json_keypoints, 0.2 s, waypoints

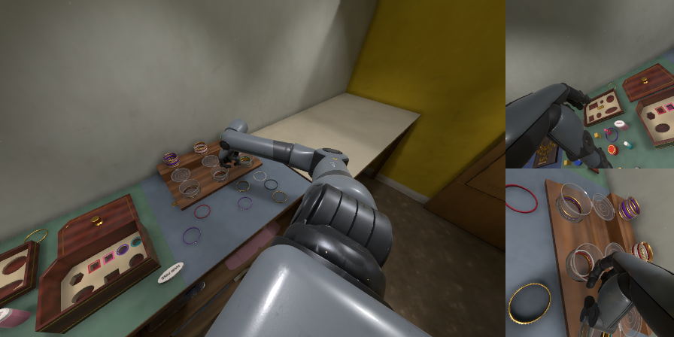R 535 -504 78, -19 -31 -93, 87 38 -31, 4, tips 18 31 107, 25 61 109, 6 44 75, -13 40 66. L 537 274 382, 0 0 -100, -100 0 0, 96, tips 17 13 122, 29 -106 123, 6 -107 125, -18 -107 121. Base. Head -54 43. Camera 100 -66 630, 43 -59 -68, -81 -59 0
{"right": {"points": [558.0, -466.8, 189.1, 524.1, -509.0, 81.3, 545.5, -499.8, 73.7], "thumb": [17.6, 31.2, 107.4], "index": [25.2, 60.6, 109.0], "middle": [5.6, 43.8, 74.6], "ring": [-13.1, 40.2, 66.3]}, "left": {"points": [537.5, 274.2, 502.4, 479.4, 274.1, 382.4, 595.4, 274.1, 382.3], "thumb": [16.9, 12.6, 122.0], "index": [29.1, -106.0, 123.5], "middle": [5.6, -106.9, 124.6], "ring": [-18.0, -107.0, 121.0]}, "base": [0.0, 0.0, 0.000], "head": [-0.942, 0.752]}

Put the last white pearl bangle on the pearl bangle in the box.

{"right": {"points": [511.6, -511.4, 181.4, 484.4, -542.2, 68.0, 506.1, -532.6, 62.8], "thumb": [17.2, 30.7, 107.4], "index": [25.4, 60.6, 109.0], "middle": [5.6, 43.7, 74.6], "ring": [-13.2, 40.0, 65.9]}, "left": {"points": [536.9, 273.5, 502.9, 478.9, 273.5, 382.9, 594.9, 273.5, 382.9]}, "base": [0.1, 0.0, 0.000]}
